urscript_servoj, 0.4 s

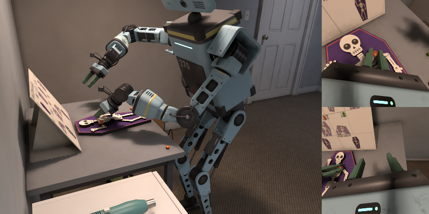R joints 114 62 -108 116 -146 45 70, 586 -274 151, 76 15 -64, 20 -98 0, 63. L joints 58 3 -42 86 -149 62 -6, 582 -68 49, 47 -57 -67, -77 -64 0, 15. Torso joints 438. Base. Camera 835 1147 598, -41 -83 -39, -90 43 2
servoj([1.9976, 1.0759, -1.8873, 2.0284, -2.5481, 0.7925, 1.2275]) # right
rq_move(108) # right
servoj([1.0037, 0.0525, -0.7265, 1.5022, -2.6082, 1.0865, -0.1056]) # left
rq_move(220) # left
set_torso([0.438])
set_base([0.000, 0.000, 0.0000])

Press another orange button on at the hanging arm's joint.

servoj([1.9993, 1.0767, -1.8866, 2.0315, -2.5481, 0.7951, 1.2277]) # right
servoj([1.0106, 0.0537, -0.7263, 1.5120, -2.6068, 1.1098, -0.0968]) # left
rq_move(255) # left
set_base([0.000, 0.000, 0.0004])
